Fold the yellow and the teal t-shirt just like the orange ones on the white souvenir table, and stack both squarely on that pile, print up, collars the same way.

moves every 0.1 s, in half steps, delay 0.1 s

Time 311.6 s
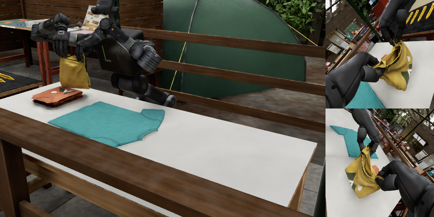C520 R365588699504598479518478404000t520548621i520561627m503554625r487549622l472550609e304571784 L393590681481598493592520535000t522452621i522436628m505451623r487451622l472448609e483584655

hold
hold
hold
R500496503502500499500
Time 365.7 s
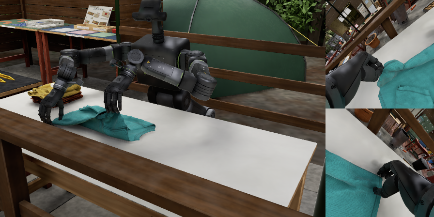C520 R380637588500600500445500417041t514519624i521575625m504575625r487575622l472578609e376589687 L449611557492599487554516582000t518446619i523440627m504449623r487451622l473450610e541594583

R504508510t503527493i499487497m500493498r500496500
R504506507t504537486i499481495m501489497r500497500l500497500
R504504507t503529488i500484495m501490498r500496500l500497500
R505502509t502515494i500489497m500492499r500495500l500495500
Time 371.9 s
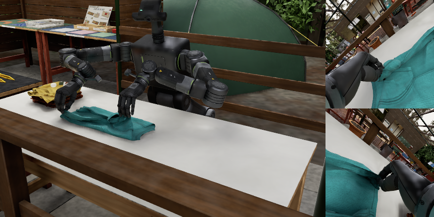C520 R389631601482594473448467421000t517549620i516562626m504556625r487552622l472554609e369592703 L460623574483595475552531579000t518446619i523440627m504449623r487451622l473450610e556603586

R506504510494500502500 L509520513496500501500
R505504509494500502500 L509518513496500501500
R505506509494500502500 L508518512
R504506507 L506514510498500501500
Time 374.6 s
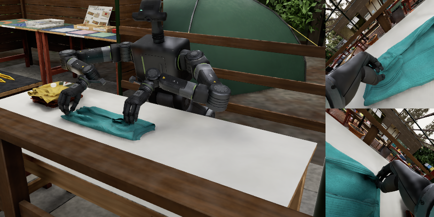C520 R392634605479593468449462423007t516537624i521559626m504559625r487559621l472561609e369595706 L464632580484596476553529580015t515469625i521441625m504439626r487440622l473439609e559608587

R505494506504500499500t500495500i500504500m500504500r500505500l500505500 L504498507507500496500t501499499i501496500m500498499r500496500l500496500
R505496509504500499500l500503500 L502498509509500495500m500499500r500497500l500497500
R505496509507500496500i500503500l500503500 L504498510509500492500
R505496509506500495500 L505498512510500494500t500501500
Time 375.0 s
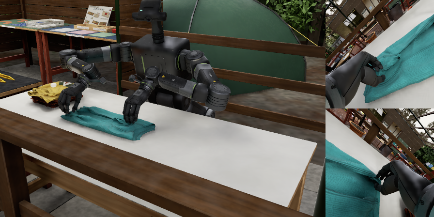C520 R393633607481594471448466422020t515529624i521564625m504564625r487565622l472567609e369594705 L465632582488598482554522581019t515470624i521436625m504436625r487435622l472433609e558607587

R507496508508500493500 L503500513512500492500
R508496509509500495500m500501500r500501500l500501500 L503500513512500492500t500501500i500499500m500499500r500499500e490488495
R506496510509500495500 L505498515512500492500
R508496512509500495500 L506498513512500492500
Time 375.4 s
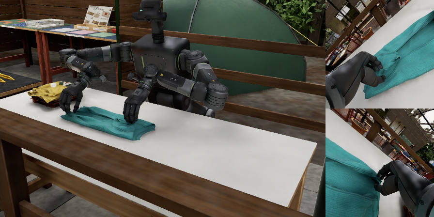C520 R394633608484596476447471420021t515529624i521565625m504565625r487565622l472567609e369593705 L465633584492599489555513583021t515471624i521436625m504435625r487435622l472433609e556606586

R508496512509500495500 L507498515512500492500
R508496509507500496500 L507498515510500494500
R508496509505500496500 L507496515510500494500
R509494511505500496500 L506496516512500492500
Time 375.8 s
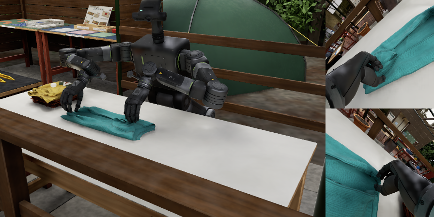C520 R395633610488598482446478419022t515529624i521565625m504565625r487566622l472568609e369592705 L467633587497600497555504583022t515471624i521435625m504435625r487434622l472433609e555604586

R508494512506500495500 L506498516510500494500
R506494510507500496500e500488497 L506498516508500493500
R506494510e502488496 L506496513506500495500
R508492509504500499500t500499500i500501500l500501500 L505494512t500501500i500499500m500499500l500499500
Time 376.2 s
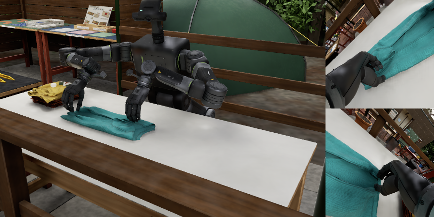C520 R397632612491599486446483418022t515529624i521565625m504565625r487566622l472568609e369590705 L468633590502600504555496583022t515471624i521435625m504435625r487434622l472433609e554604585

R506490510503500497500 L504492510
R505486509503498497500i500501500m500501500r500501500 L501490510500502500500r500499500l500499500
R505484509504496499500t500499500 L501486510500504500500t500501500l500499500
R505482509504494499500t500499500i500501500m500501500r500501500l500501500 L501482507500506500500t500501500i500499500m500499500l500499500
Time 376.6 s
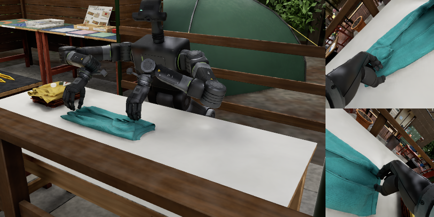C520 R398631614492599488446486417023t515528624i521566625m504566625r487566622l472569609e368589705 L469632592504600505555493583023t515472624i521434625m504434625r487434622l472432609e553603585

R505480509504494499500m500501500 L501480507500506500500
R504478510503494497500t500499500i500501500m500501500r500501500l500501500 L499478508501506502500t500501500r500499500l500499500
R504478510503494497500 L498478507501506502500
R504478510503492497500t500499500i500501500m500501500r500501500l500501500 L497476505500508500500t500501500i500499500m500499500r500499500l500499500
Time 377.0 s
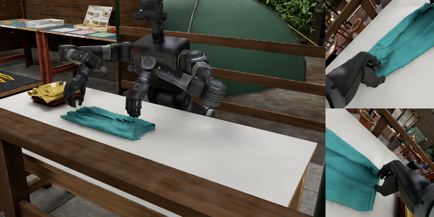C520 R399627616493599491449489415025t515527624i521567625m504567625r487567622l472569609e368587706 L469628593504600506559493581025t515473624i521433625m504433625r487433622l472431609e553602585

R504478510504492499500t500499500 L493474504498508501500
R500476513503490500500t500499500i500501500m500501500r500501500l500501500 L491472505497510503500t500501500m500499500r500499500l500499500
R500476516504490499500t500499500 L488470505497510503500
R499474517503490497500t500499500i500501500m500501500r500501500l500501500 L485468505497510503500t500501500i500499500m500499500l500499500
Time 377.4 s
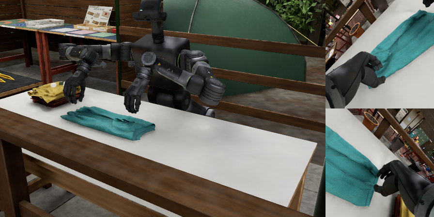C520 R399623618495600493454491412027t515526624i521568626m504568626r487568622l472570609e368585709 L467623594503600505563494577027t515474624i521432625m504432625r487432622l472430609e551600584

R496472517504488499500 L483466504495512504500
R494474518504488499500t500499500i500501500m500501500r500501500l500501500 L485466505495512504500t501501500r500499500l500499500
R494472518506488498500 L484462503495514504500
R496474517503488497500 L483464502495512504500
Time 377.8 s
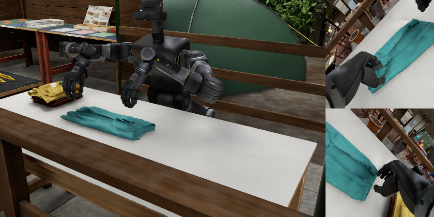C520 R398618621497600495461494408029t515525624i521569626m504569626r487569622l472571609e367583713 L464617595501600502569498572028t515475624i521431625m504431625r487431622l472429609e549597584

R496482511502492499500 L489476502497508503500t500501500
R500492506
hold
hold
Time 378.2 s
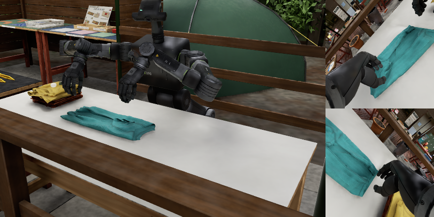C520 R398615623498600497466496406029t515525624i521569626m504569626r487570622l472571609e367582715 L461612595500600500574500568030t515476624i521431625m504431625r487430622l472429609e547595583

L501498502
R503498503500498500500t500497500i500502500m500502500r500502500l500502500e501490502 L498498501t500502500i500497500m500498500r500498500l500497500
R501498504500492500500e501496504 L487498498500506500500
R501498507502486499500e499500511 L476498494500512500500
R499500508503480500500 L466498495500516500500
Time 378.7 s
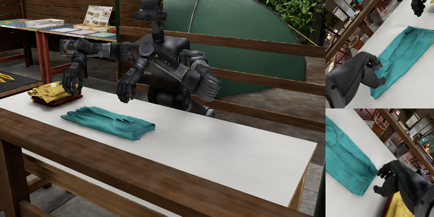C520 R398615624498600497470497405033t514523624i521571626m504571626r487571622l472573609e367581716 L460612594500600500575500566033t515477624i522429625m504429625r487429622l472426609e546595583

R499498508503478500500 L464498495500518500500
R501498510502478499500 L461498494500520500500
R501500510502478499500 L458498494500520500500
R501500510502476499500 L455498494498520501500
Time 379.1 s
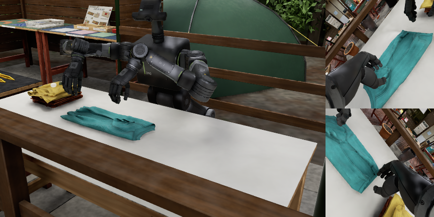C520 R398615625499600498484498401034t514522624i521571626m504571626r487572622l472573609e366582719 L452613593500600500583500556034t515478624i522428625m504429625r487428622l472426609e542596583

R504502510503474500500 L451498495498522501500
R504502510500474500500 L449498496500524500500
R504502507500476500500 L449498496500524500500e462496501
R504502507502474499500 L446500499498524501500e460494503
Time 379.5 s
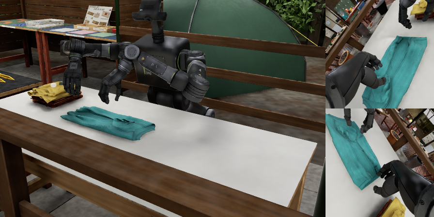C520 R398616627499600499502499400034t514522624i521571626m504571626r487572622l472573609e366583722 L441613592501600500591499542034t515478624i522428625m504429625r487428622l472426609e534596583

R504502507503474500500 L445500500498524501500
R504502507500474500500 L442498503501526502500
R505504506500474500500 L440500504501526502500
R507508505500472500500 L436504508500528500500
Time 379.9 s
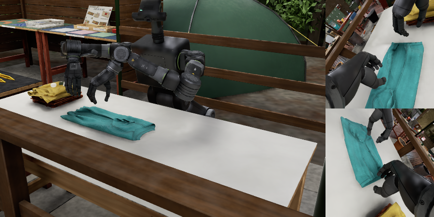C520 R398617628500600500520500402034t514522624i521571626m504571626r487572622l472573609e366585723 L429613592501600500597499525034t515478624i522428625m504429625r487428622l472426609e526595584

R508508503500472500500 L430506510498528501500
R510510502500472500500 L427508513498530501500
R511512501500472500500 L425510514500530503500
R511514501500472500500e501504489 L427512516501530502500
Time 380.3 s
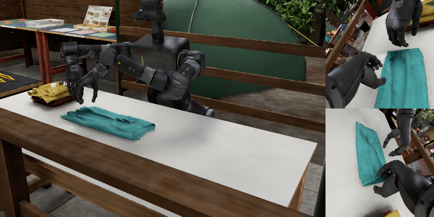C520 R399619629500600500539500408034t514522624i521571626m504571626r487572622l472573609e366587723 L415615594501600500600499505034t515478624i522428625m504429625r487428622l472426609e513595588

R510514499500474500500 L432514516500528500500
R511514498500480500500 L441516517498524501500
R511516498500484500500 L449516518498518501500
R510514499500488500500 L459516514500512503500
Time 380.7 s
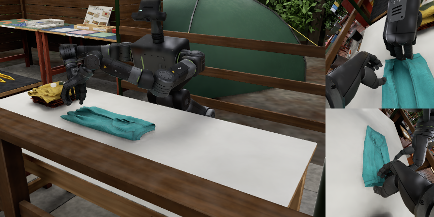C520 R401623628500600500554500416034t514522624i521571626m504571626r487572622l472573609e366588721 L401618597501600500599499486034t515478624i522428625m504429625r487428622l472426609e499595595

R507514499500492500500 L469514513498508501500
R509512498 L478516514498506501500
R509514498500498500500 L482516513500504500500e482494513
R507514499501498502500 L484518512501504502500e487490509
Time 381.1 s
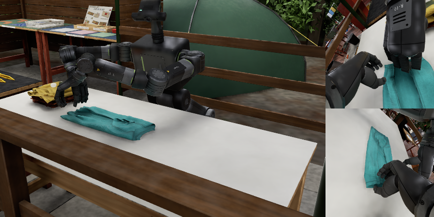C520 R402626628500600500558500418034t514522624i521571626m504571626r487572622l472573609e366590720 L394622600500600500598500480034t515478624i522428625m504429625r487428622l472426609e492595599

R506514498 L485516510e487490509
R506512498500498500500 L486518512498502501500e486498512
R506512498 L489518509500502500500e488498510
R504512499500498500500 L492518507500502500500e488500508
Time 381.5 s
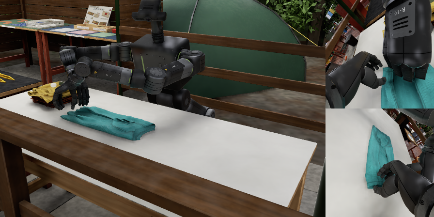C520 R403630627500600500559500419034t514522624i521571626m504571626r487572622l472573609e366591719 L390627603500600500598500478034t515478624i522428625m504429625r487428622l472426609e489593602

R506512498 L494516505e491500505
R507510499 L495516507e494500505
R506508500 L498516504500502500500e495500504
R504506499 L500514503e495498504
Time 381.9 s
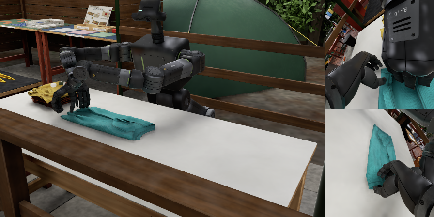C520 R404632627500600500560500420034t514522624i521571626m504571626r487572622l472573609e366592719 L389630603500600500597500478034t515478624i522428625m504429625r487428622l472426609e489593602

R504508499 L501514502e497500503
L501506502e498500504
Le500500503
hold
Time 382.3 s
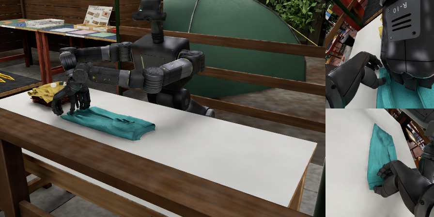C520 R404633627500600500560500420034t514522624i521571626m504571626r487572622l472573609e366593718 L389633603501600500597499477034t515478624i522428625m504429625r487428622l472426609e488593602

hold
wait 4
L504496499
hold
hold
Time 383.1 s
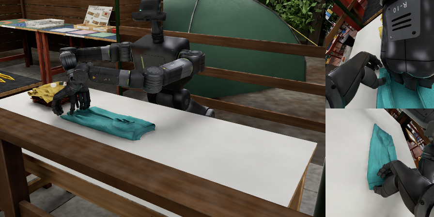C520 R404633627500600500560500420034t514522624i521571626m504571626r487572622l472573609e366592718 L389633603501600500597499477034t515478624i522428625m504429625r487428622l472426609e488593602

hold
Rt501497500i500503500m500503500r500503500l500504500 L500500503t500503500i499497500m500496500r500497499l501497500
R500502503 L498502504
R498504501 L498506504i500498500l500498500
R498506501t500499500 L501506502
R501506502 L503506500
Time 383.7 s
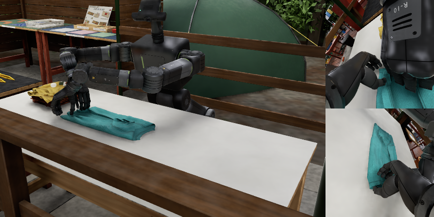C520 R404634627500600500560500420039t515520624i521574626m504574626r487574622l472577609e366593719 L388633604501600500597499477039t515480624i521426625m504425625r487426621l473423609e488593603

R504506502 L504506502
R504506502 L504506502
R503504500 L503506500
R503502500 L503506500
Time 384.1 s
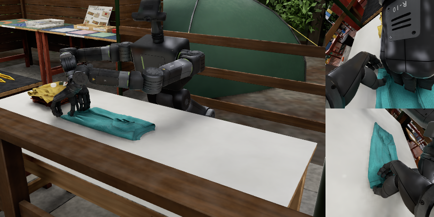C520 R404636627500600500560500420040t515519624i521574626m504574626r487575622l472577609e366593719 L388635604501600500597499477040t515480624i521426625m504425625r487425621l472423609e488594603

R503502500 L501506502
R501504502 L503506500
L503506500
Ri500501500m501501500 Lt501501500
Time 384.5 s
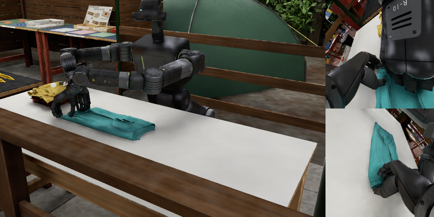C520 R404636627500600500560500420039t515519624i521574625m504574625r487575622l472577609e366594719 L388636604501600500597499477040t515480624i521426625m504425625r487425621l472423609e488595603

R502504499 Lt501501501
Rr501501500
R501504502m500501500
R503504500t500503500i500499500m500501500r500496500l500495500 L504506499t501499500m500501500r500504500l500504500
R504504499t501512498i500494499m500498500r500494500l500494500 L507506496t501487497i499506499m500504499r500506500l500506500
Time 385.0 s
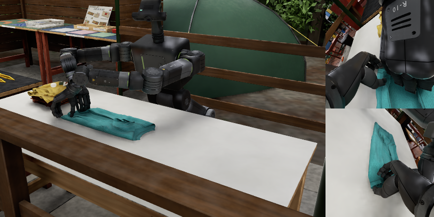C520 R404636627500600500560500420039t515520624i521573625m504574624r488574622l472576609e366594719 L388636604501600500597499477040t515480625i521426625m504425625r487426621l472424609e488595603

R507504496t500504500i500496500m500496501r500496500l500496500 L510506494t503473493i499514498m501508498
R509504498 L510504494t504462486i499520495m501511497
R507504499t499500501i500497501m500497501r500497500l500497500 L510502496t504469487i500517495m500510497r500503500l500503500
R507504499t500504499i500499500m500500501r500496500l500496500 L509500498t502482492i500512496m500509498r500505500l500506500
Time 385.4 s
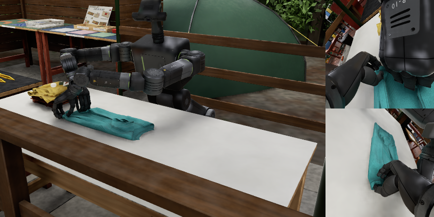C520 R405637626500600500560500420029t515525624i521568625m504569625r488570622l472572609e366594718 L389637603501600500597499477004t517455618i520438623m504434623r487431621l472429609e489595602

R510504499t501520495i500491498m500496499r500495500l501495500 L510500496t502484493i500514495m500508498r500506500
R510506499t503533488i499484495m500492498r500496500l501496500 L509502495i499515496m500508499r500505500l501505500
R509504498t504533485i499483494m500491497l500497500 L512504495t502483492i499517495m500508498r500504500l501504500
R509502498t503521489i500487495m500492498r500496500l500496500 L512504495t502483491i499518494m500509497r500503500l500504500
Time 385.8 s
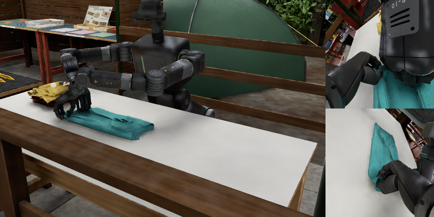C520 R406637626500600500560500420000t516546618i520559623m504562623r488564622l473566609e367594717 L391637602500600500597500477001t517453619i520437624m504438624r487438621l473436609e491596600

R509502498t503518491i500486495m500494499r500496500l500496500 L512506495t502481490i500519493m501509497r500504500l500504500
R509504498m500495499l500496500 L510506494t502480490i500520493m501509497
R509504498i499485495m500494499r500497500l500497500 L510506494t502480489m501509497
R510504496t504517491i499484494m501494498r500497500l500497500 L513508494t502479489m500510497r500502500l500501500
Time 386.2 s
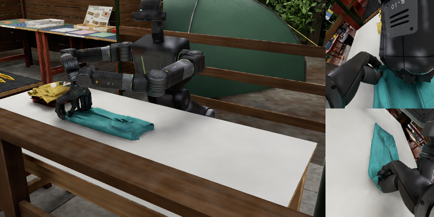C520 R407637625500600500559500420000t515550617i521558623m504559622r488560622l472562609e367594716 L392637601500600500597500477000t517453619i521437625m504438624r487442621l472440609e492596600

Rm501494499r500497500l500497500 L512508495i498521492m500511496l500502500
R506506498t504518490i498484494m501493498r500497500l500497500 L509508495t502478488
Rt504519490 Li499522492r500502500
Ri497484494m500493498r500498500l500498500 Lm501511496l500501500
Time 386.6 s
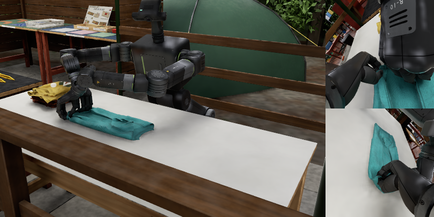C520 R407637624500600500559500420000t515549618i522556624m505557623r488557622l472558609e367594715 L393637601500600500597500476000t517453619i519437625m504439625r487443621l472442609e493596599

Rt504520489m500493498r500498500
R503506500t505521489i498483493m500492498r500498500l500498500 Lt503477487i499523491l500501500
Rt505521488i499482492r500498500 L504508499m500511495l500501500
Rt506522488m500492497r500498500 Lt502476487
Ri500481492m501491497r500498500l500499500 Lm500511495r500501500
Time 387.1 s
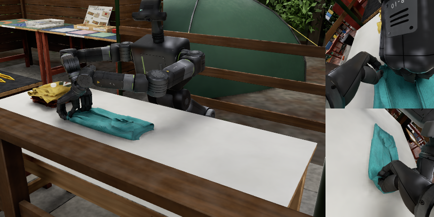C520 R408637624500600500560500420000t513549619i520556624m504557624r488554622l472556609e367594715 L393637601500600500597500477000t517454620i519438625m504440625r487445621l472443609e493596599

Rl500499500
Lm501512495l500501500
Rt506523487r500499500l500499500
Rt506523487i500480491m500491496
Li501524491
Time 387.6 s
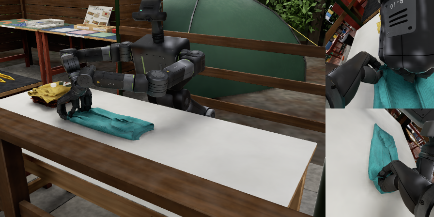C520 R407637624500600500560500420000t513549619i520556625m504556624r488553622l472554609e367594715 L393637601500600500597500476000t516453620i519438625m503440626r487446621l472444609e493596599

R504504502 L505504496t503475486
R504502502m501490496r500499500l500499500 L506502498t503475486r500501500
R503496503i496484492 L506498500l500501500
R504492502t505523487 L506494500t501474485m501512494
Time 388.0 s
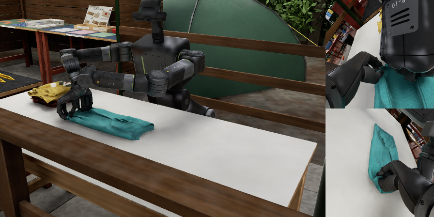C520 R408636624500600500560500420000t514550619i523553624m504556624r488552622l472553609e367594715 L393636600500600500597500477000t519454620i524438626m504441626r487447621l472445609e493596599

R505488503 L504488499i496524490r500501500
R507482502i500482492 L504482499t501474485
R507478502r500499500 L504478499
R508476501i501481491m501487494l500499500 L506476500
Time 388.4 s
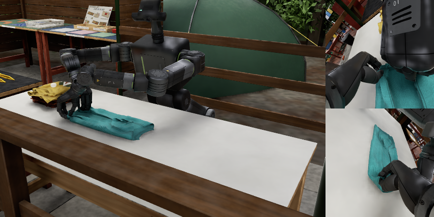C520 R408634625500600500560500420000t511551619i518554625m504558626r488551622l472553609e367594715 L393634600501600500597499477000t517454620i520438626m504441625r487447621l472445609e493595598

R508476501t509523487 L507476496
R510474499501500502500 L509474495501498502500
R513472500501500504500i498482491r500499500 L510472494
R514470498501500504500m501486493 L512468495501500504500
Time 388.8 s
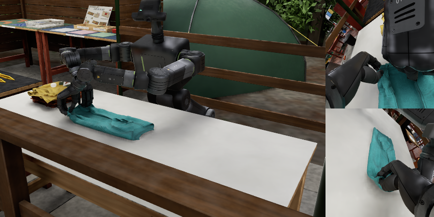C520 R409629625499600501560501420000t512552619i522552624m503559626r488551622l472552609e367592714 L394630599500600500597500477000t517454620i520438626m504441625r487447621l472445609e494593598

R514470498503500503500 L513470494501500504500
R514470498504500505500 L512470492504500505500
R516472500 L512472492
R513476500501500504500 L510478494503500503500
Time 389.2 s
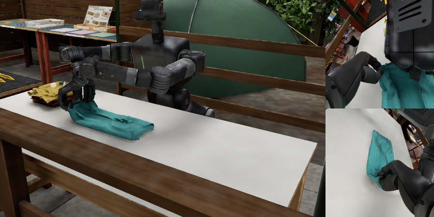C520 R412623624496600503560504420000t512553619i522552624m503558626r488550622l472552609e367588710 L396623597497600502597503477000t517454620i520438626m504441625r487447621l472445609e497591596

R508486501501500502500 L509486498
hold
hold
hold
hold
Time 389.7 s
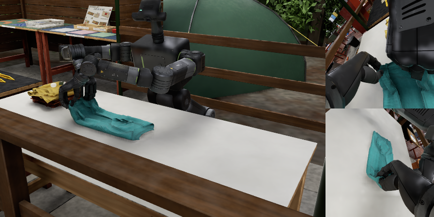C520 R413622624496600503560505420000t512553619i522552624m503558626r488550622l472552609e367587710 L397622597496600503597504477000t517453620i520438626m504441625r487447621l472445609e497591595

hold
L501500502
hold
L503500500
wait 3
